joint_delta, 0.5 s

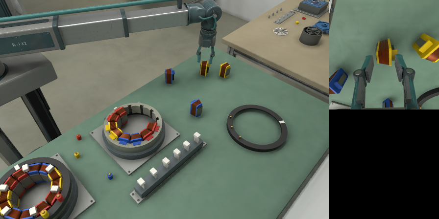R joints -60 90 216 215 0 -90 -63, 490 774 86, 0 0 -100, 84 54 0, 41. Torso joints 658. Base. Camera 1066 -15 767, -51 47 -73, 69 73 -1

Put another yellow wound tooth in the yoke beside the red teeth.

R501492501501503505499460 B500500500
